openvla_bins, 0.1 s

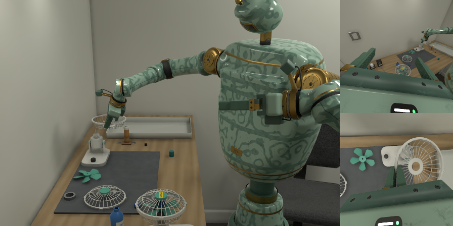R -276 51 1691, -42 75 51, -6 -59 81, 5. L 154 -18 923, -86 1 52, 51 -3 86, 110. Camera 1579, 0 -95 -31

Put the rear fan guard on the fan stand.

115 127 131 128 128 128 1 128 128 128 128 128 128 255
